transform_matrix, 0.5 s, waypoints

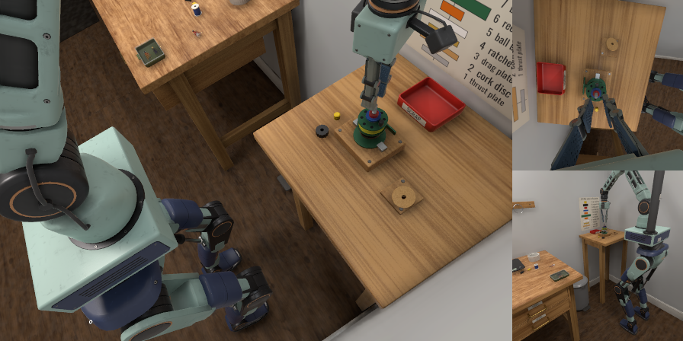R 548 -81 991, -1 0 -100, -93 -37 1, 24. Base. Camera 243 -357 1479, 8 48 -87, 85 -50 -19
matrix: 0.373 -0.928 -0.008 0.548 -0.928 -0.373 -0.001 -0.081 -0.002 0.008 -1.000 0.991; gripper: 0.024
base: 0.000 0.000 0.000

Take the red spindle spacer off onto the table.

matrix: 0.372 -0.928 -0.003 0.551 -0.928 -0.372 -0.005 -0.085 0.003 0.004 -1.000 0.947
